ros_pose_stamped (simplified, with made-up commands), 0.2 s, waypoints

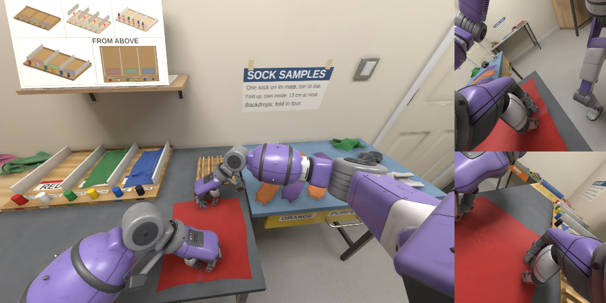R 504 -133 15, 1 1 -100, 37 93 1, 15, tips 15 25 125, 23 56 125, 6 53 126, -10 40 66. L 332 -62 15, -1 -1 -100, 37 93 -1, 9, tips 15 -28 124, 25 -51 126, 7 -52 125, -10 -40 66. Base. Head -28 36. Camera 173 -41 497, 71 -38 -59, -47 -88 0
right_pose: {position: {x: 0.5038, y: -0.1328, z: 0.0155}, orientation: {x: 0.190, y: 0.982, z: 0.005, w: 0.002}}
right_gripper: {position: 0.0146}
right_thumb: {thumb_x: 0.0146, thumb_y: 0.0251, thumb_z: 0.1245}
right_index: {index_x: 0.0234, index_y: 0.0565, index_z: 0.1252}
right_middle: {middle_x: 0.0058, middle_y: 0.0530, middle_z: 0.1257}
right_ring: {ring_x: -0.0099, ring_y: 0.0401, ring_z: 0.0662}
left_pose: {position: {x: 0.3323, y: -0.0618, z: 0.0153}, orientation: {x: -0.191, y: -0.982, z: 0.005, w: 0.003}}
left_gripper: {position: 0.0086}
left_thumb: {thumb_x: 0.0152, thumb_y: -0.0281, thumb_z: 0.1242}
left_index: {index_x: 0.0246, index_y: -0.0514, index_z: 0.1259}
left_middle: {middle_x: 0.0065, middle_y: -0.0520, middle_z: 0.1255}
left_ring: {ring_x: -0.0098, ring_y: -0.0404, ring_z: 0.0662}
base: {forward: 0.0000, left: 0.0000, turn_left: 0.000}
head: {pan: -0.487, tilt: 0.630}

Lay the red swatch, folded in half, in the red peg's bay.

right_pose: {position: {x: 0.5037, y: -0.1327, z: 0.0134}, orientation: {x: 0.190, y: 0.982, z: 0.006, w: 0.002}}
right_gripper: {position: 0.0091}
right_thumb: {thumb_x: 0.0146, thumb_y: 0.0264, thumb_z: 0.1244}
right_index: {index_x: 0.0234, index_y: 0.0520, index_z: 0.1252}
right_middle: {middle_x: 0.0058, middle_y: 0.0475, middle_z: 0.1252}
right_ring: {ring_x: -0.0099, ring_y: 0.0401, ring_z: 0.0663}
left_pose: {position: {x: 0.3324, y: -0.0610, z: 0.0142}, orientation: {x: -0.191, y: -0.982, z: 0.004, w: 0.003}}
left_gripper: {position: 0.0019}
left_thumb: {thumb_x: 0.0153, thumb_y: -0.0302, thumb_z: 0.1242}
left_index: {index_x: 0.0237, index_y: -0.0477, index_z: 0.1250}
left_middle: {middle_x: 0.0065, middle_y: -0.0485, middle_z: 0.1253}
left_ring: {ring_x: -0.0098, ring_y: -0.0405, ring_z: 0.0666}
